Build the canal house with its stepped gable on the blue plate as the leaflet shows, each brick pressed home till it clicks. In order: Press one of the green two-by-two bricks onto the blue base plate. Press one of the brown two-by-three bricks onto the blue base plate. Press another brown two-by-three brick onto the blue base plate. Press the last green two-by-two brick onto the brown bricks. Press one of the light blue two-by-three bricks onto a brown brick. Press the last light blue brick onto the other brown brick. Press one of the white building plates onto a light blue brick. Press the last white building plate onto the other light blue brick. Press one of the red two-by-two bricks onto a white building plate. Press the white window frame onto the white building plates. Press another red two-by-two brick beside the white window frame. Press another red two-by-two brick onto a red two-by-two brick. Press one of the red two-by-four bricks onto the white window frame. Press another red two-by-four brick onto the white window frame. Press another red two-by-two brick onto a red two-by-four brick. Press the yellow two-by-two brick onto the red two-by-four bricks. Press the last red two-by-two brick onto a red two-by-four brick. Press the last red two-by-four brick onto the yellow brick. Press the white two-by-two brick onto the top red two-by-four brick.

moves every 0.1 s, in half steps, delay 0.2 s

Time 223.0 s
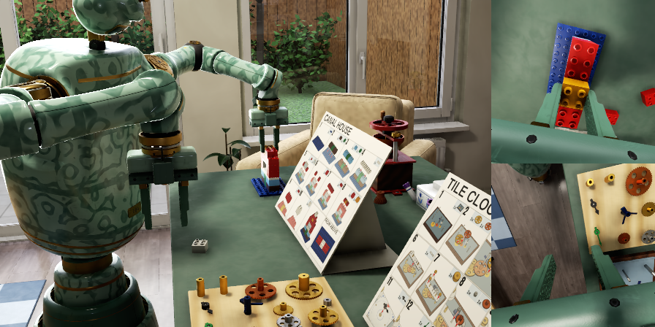C516 R465583474500600500598500518049e402536442 L517603666500600499599500515030e459534708

hold
hold
L500502500
L500506500500500500518
hold
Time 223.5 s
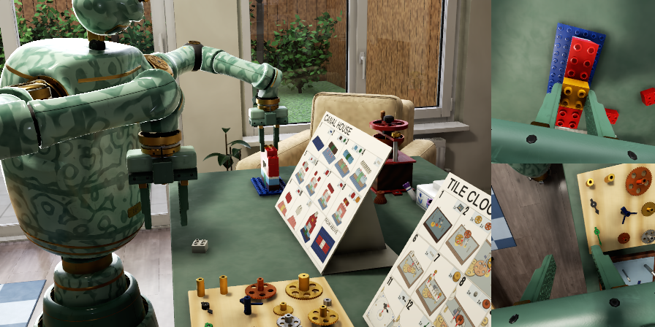C516 R465583474500600500598500518049e401536442 L517603666500600500599500515030e459534708

hold
hold
L498496501
L500478500
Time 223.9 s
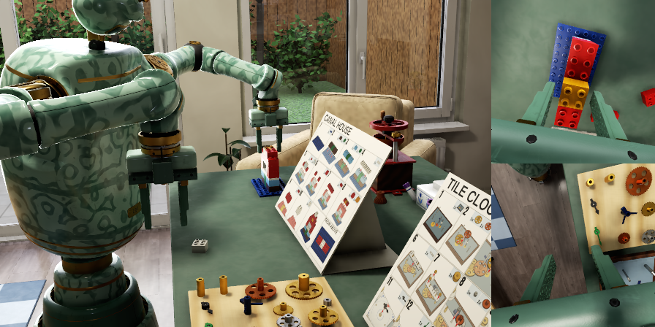C516 R465583474500600500598500518049e401536442 L517604666500600500599500515048e459534708

L502458499500498500500
L515456501500494500500
L534468500500488500500
L560482500500480500500
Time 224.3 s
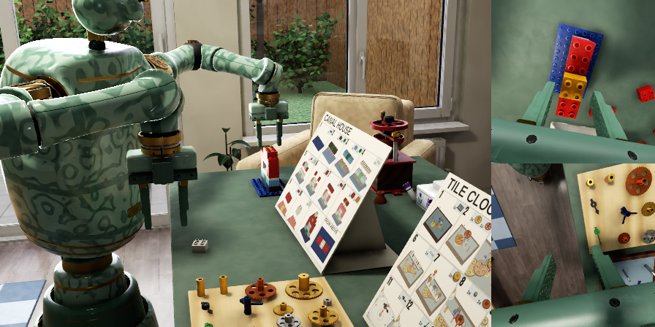C516 R465583474500600500598500518049e402536442 L518597666501600500598499517048e459534708

L580492502502476499500
L589506502502474499500
L591518502502472499500
L589532502502472499500
